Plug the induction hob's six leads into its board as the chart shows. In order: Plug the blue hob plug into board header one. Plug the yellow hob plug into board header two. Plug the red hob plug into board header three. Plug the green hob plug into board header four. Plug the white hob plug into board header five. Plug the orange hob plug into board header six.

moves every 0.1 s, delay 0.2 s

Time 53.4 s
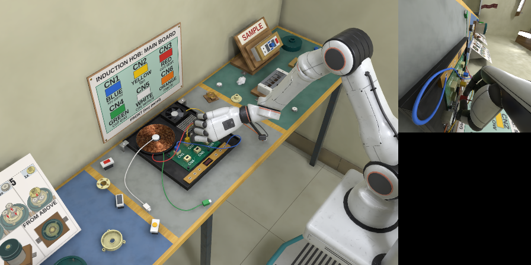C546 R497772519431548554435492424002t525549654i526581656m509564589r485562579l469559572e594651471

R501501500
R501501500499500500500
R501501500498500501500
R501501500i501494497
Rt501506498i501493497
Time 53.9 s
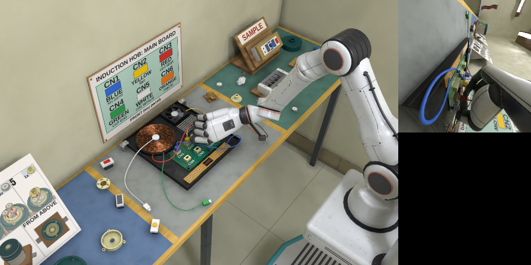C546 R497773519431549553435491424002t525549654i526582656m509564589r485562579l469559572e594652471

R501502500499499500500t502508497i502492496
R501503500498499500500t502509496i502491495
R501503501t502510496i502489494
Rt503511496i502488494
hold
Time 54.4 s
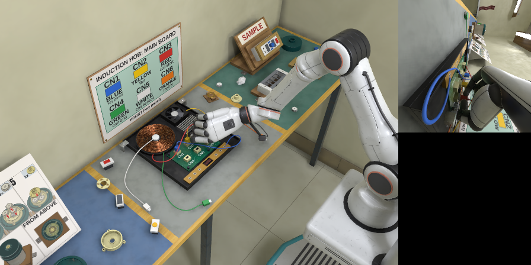C546 R497774519430550551436488424002t524550653i526582656m509564589r485562579l469559572e594652472

hold
hold
R501501500
R501499500
R501497499503500500500
R501495498505501499500
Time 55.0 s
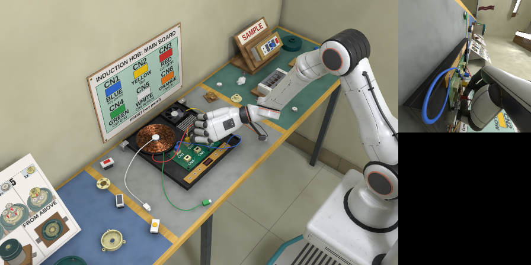C546 R497774519430550551436488424002t524550654i526582656m509564589r485562579l469559572e594652472

R501495498504501499500t501507497i501492496
Rt500504499i500495498
Rt501504499
hold
hold
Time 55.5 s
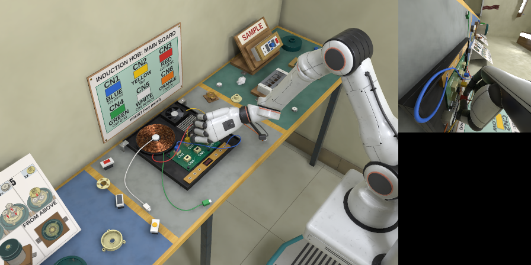C546 R497772519431549554435493424002t525549654i526581656m509564589r485562579l469559572e595650470

R500499500499500499500
R499499500497500497500
R499499500497500497500
R500500500498500499500
R501501500498500500500
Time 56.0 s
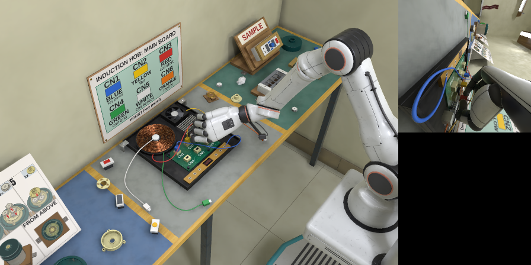C546 R496773519433552553435493424003t526549655i526581657m509564589r485562579l469559572e595650470

R502502500
R502501500499500500500
R501501500498500500500
R500501500
hold
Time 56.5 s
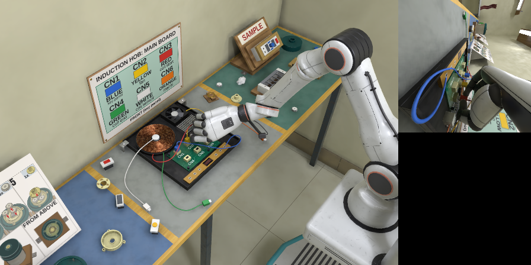C546 R497774519433554551435491425003t526549655i526581657m509564589r485562579l469559572e595651470

R501501499499500501500t500506498i501494497
R501502500498499501500t500507497i501492496
R501503500t501509496i502491495
R501502500t502510496i502490495
Rt502511496i502489495
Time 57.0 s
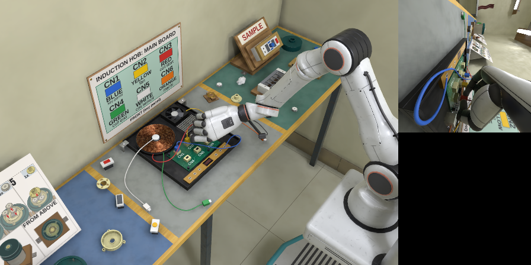C546 R497774519432555549436488424002t525549654i526581656m509564589r485562579l469559572e594652472

Ri502488494
hold
hold
R501503501498498501500t503513494i503487493
R501505501497496501500t503514494
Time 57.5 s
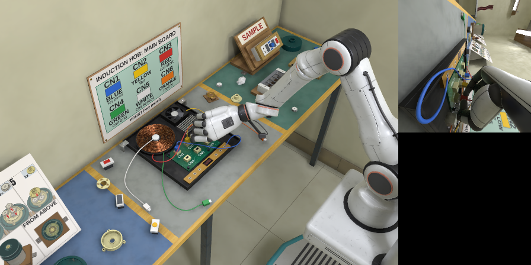C546 R497774519432555549436488424002t525549654i526581656m509564589r485562579l469559572e594652472

R501507501496496501500i503486492
R502507501497497500500
R501508501498498500500
R501508500
R501507500
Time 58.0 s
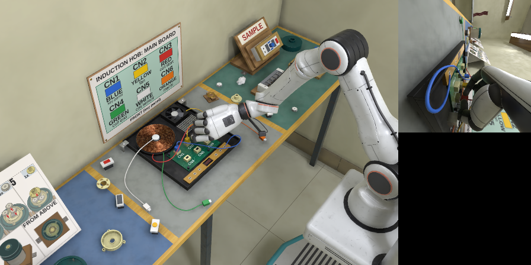C546 R497776519429556542441484421001t523550653i527582656m509564589r485562579l469559572e594655475

hold
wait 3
R501506500501501499500t506514495i502484492
R500506500503502498500i502484491
R500506499503502498500t506514494
R500506499502501498500
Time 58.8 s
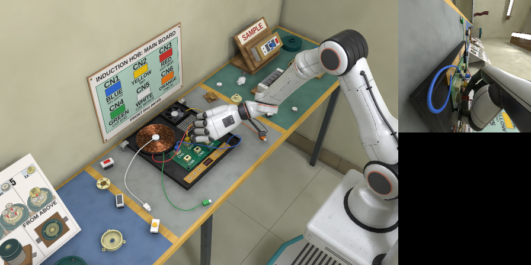C546 R497776519430557544440485422001t523550653i526582656m509564589r485562579l469559572e594654475

R501506500501501498500
R501506500501501499500
R501506500
hold
hold
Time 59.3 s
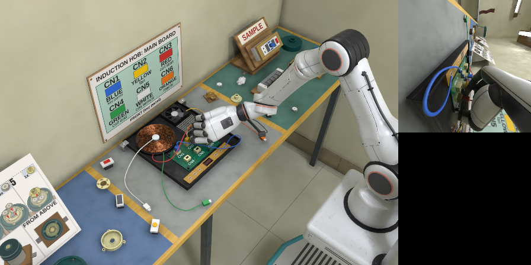C546 R497777519433557547438491422002t523550654i526582656m509564589r485562579l469559572e594653473

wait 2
R501506500501501499500
R501506500502501498500
R500506500502501498500
R500506500502501498500
hold
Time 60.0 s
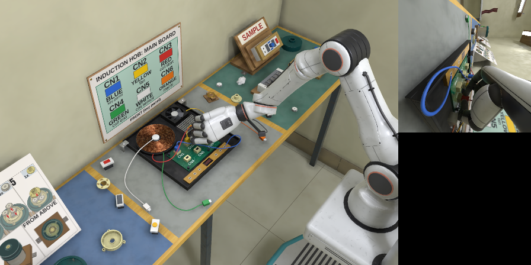C546 R497777519434557549438495422002t523550654i526582656m509564589r485562579l469559572e594652471

hold
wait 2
R501505500500499500500t503508497i501492496
R501503500500498500500t501500500i500499500
R502501500500497500500t500499500i500501500
R502499499
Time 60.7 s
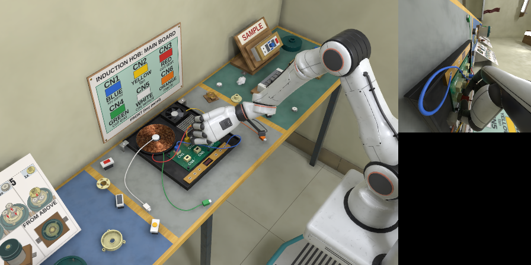C546 R497777519434557549438496421002t523550653i526582656m509564589r485562579l469559572e594652471

R503498497500499500500t500499500
R506496495500499500500
R509491491499498498500t500494501i499506500m500499502r500499501l500499501
R511485487497497496500t501494500i499507500m500499508r500497506l501498505
R509481483494493492500t501496500m500497510r500498505l502496506
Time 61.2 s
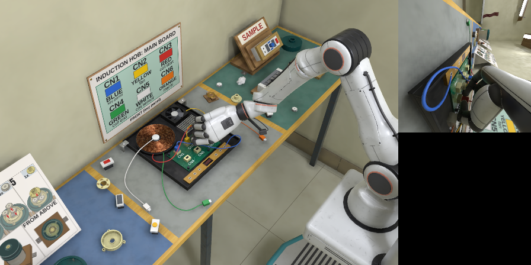C546 R498776518433558547441496420004t523548654i526583656m509564589r485562579l469559572e595651471

R506479479492490488500t501499500m500499510r500498508l501498507
R503479475491488484500m500500508r500500506
R501481470491487482500m500500503r500501505l501500502
R500484467492486480500m500500503r500500503l501500502
R499488465492485480500l501500502
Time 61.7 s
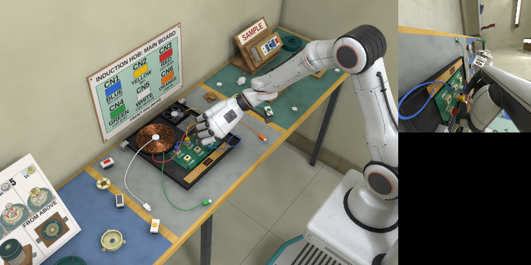C546 R502767505441575528454496411012t524542654i525590656m509562603r486559589l469556580e599643462

R498490464493484480500r500499502l500500503
R497493462494483479500r500499502
R496495461495484478500l500500502
R496497460496484478500r500499501
R496499460498484478500
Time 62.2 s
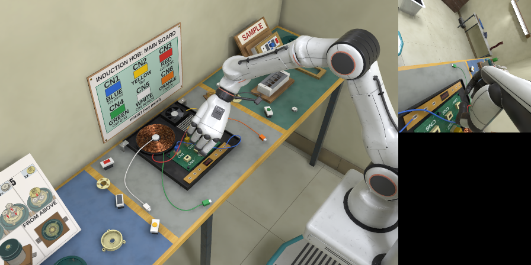C546 R502763485468595505480498402012t524542654i525590656m509561605r486558593l469556584e590647459

R496501460499484478500
R495504460500484478500
R495507461502484478500
R496510462503484479500
R496513461504484479500
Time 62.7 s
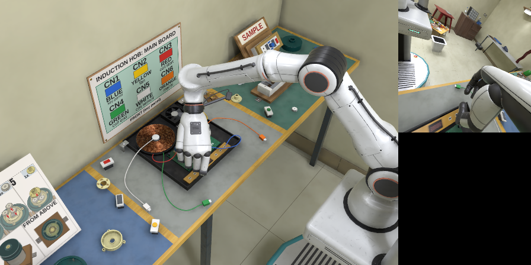C546 R502764463508600500509499400012t524542654i525590656m509561605r486557594l469556585e571659453

R496519465505485480500
R496524468506486481500
R498526475505490486500
R499526482504493491500
R501519491502496495500
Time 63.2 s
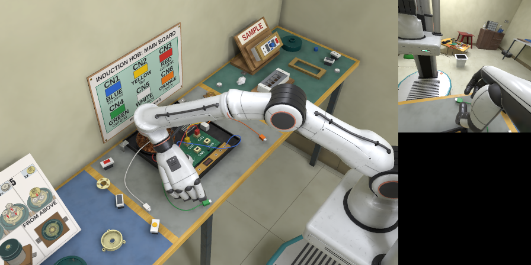C546 R501773446541590516536500407012t524542654i525590656m509561605r486557594l469556585e552683442

R501512496
hold
R501501499
hold
hold
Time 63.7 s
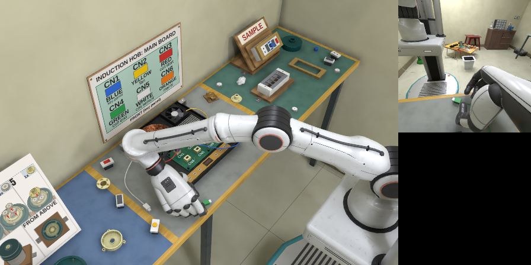C546 R501780442546586520541500409012t524542654i525590656m509561605r486557594l469556585e549690440

hold
R504501501
R507504502
R511508503
R512511504
R509511503500499501500
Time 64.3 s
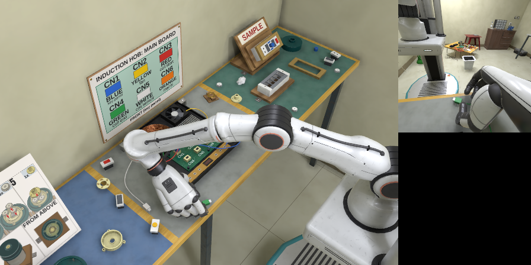C546 R502781443546586520540500409012t524542654i525590656m509561605r486557594l469556585e549689440

R506509502t500503500i500498500
R503505500t500505500i501496500
R502503500i501496500
Ri500496501
Rt499502501i500496501
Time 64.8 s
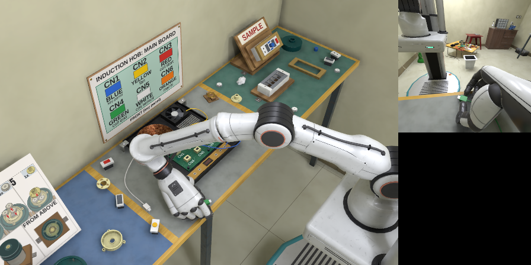C546 R506787444545587521541500409007t525546654i525587656m509561605r486557594l469556585e550688441

Rt499502501i500496501
Rt499503500i500495500
Rt499504500i500498500
Rt500505498i501495498m500500499r500500498l501500499
Rt500511495i502490494m500500496r500500496l501501496
